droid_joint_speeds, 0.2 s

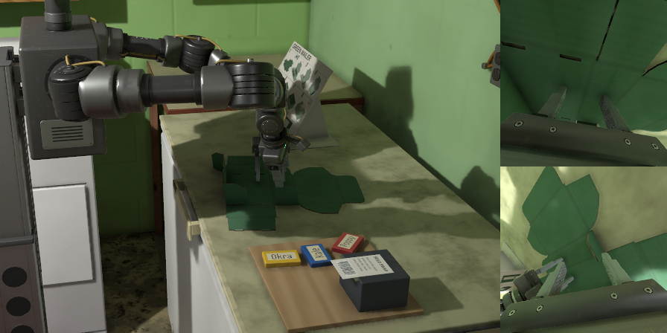R joints 97 24 -113 96 -46 -7 14, 609 -99 97, 29 31 -91, -47 -78 -41, 67. L joints 81 7 -99 51 -63 20 32, 621 41 19, -11 -41 -91, 97 -26 0, 63. Torso joints 842. Base. Camera 43 -1754 870, 25 88 -40, 96 -27 1

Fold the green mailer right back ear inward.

[-0.06, -0.41, 0.30, -0.12, -0.51, 0.17, 2.16, 0.29, 0.36, -0.06, -0.45, 0.16, -0.01, 0.17, -0.97, 0.54, -0.011, 0.000, 0.000, 0.00]
